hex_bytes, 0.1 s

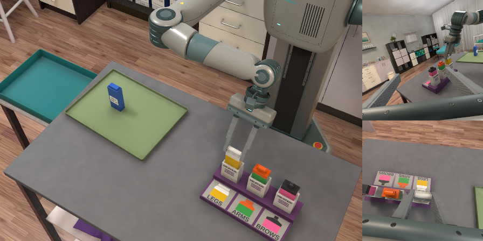R 152 1070 729, -27 88 -38, -82 -1 58, 46. L 563 994 658, -95 7 -30, -29 12 95, 128. Base. Camera 1243, -1 78 62, 100 1 0

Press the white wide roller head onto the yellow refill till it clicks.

7D0803820800800800B74800800800800800800000800800800
